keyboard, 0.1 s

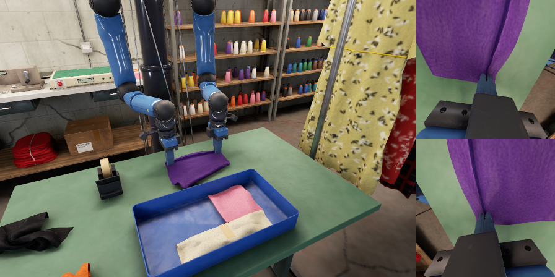R -159 535 769, 0 100 1, 42 1 -91, 2. L 36 535 852, 0 100 1, -41 -1 91, 2. Base. Camera 548, 0 49 87, 100 1 0

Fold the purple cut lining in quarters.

R> d2 r11 s4 k1 L> d2 r11 s3 k1 l1
